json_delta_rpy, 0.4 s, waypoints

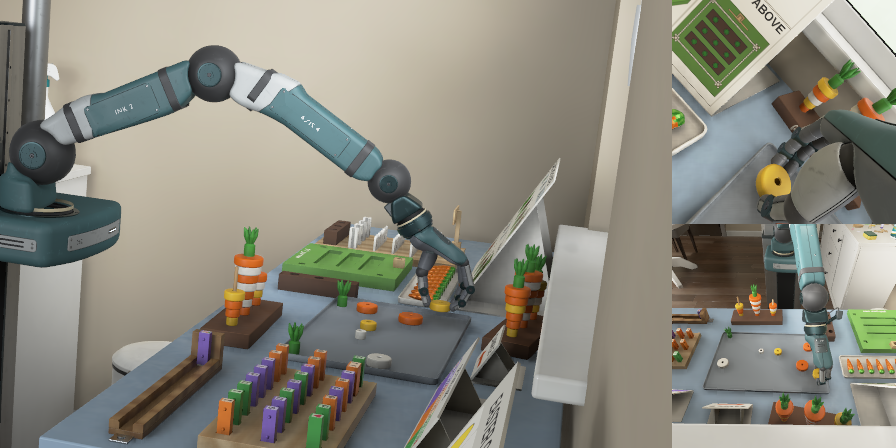R 780 133 39, 0 0 -100, 99 16 0, 31, tips 15 24 124, 24 69 125, 6 69 125. Base. Camera 1016 -1806 515, -22 96 -18, 97 24 10

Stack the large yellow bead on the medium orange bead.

{"arm": {"position": {"x": -117.5, "y": -66.1, "z": 50.5}, "rotation": {"roll": 0.0, "pitch": 0.1, "yaw": -4.2}, "grip": 0.16, "thumb": {"thumb_x": 0.9, "thumb_y": 12.4, "thumb_z": -2.8}, "index": {"index_x": -1.1, "index_y": -7.8, "index_z": -1.8}, "middle": {"middle_x": -0.1, "middle_y": -5.8, "middle_z": -1.8}}}
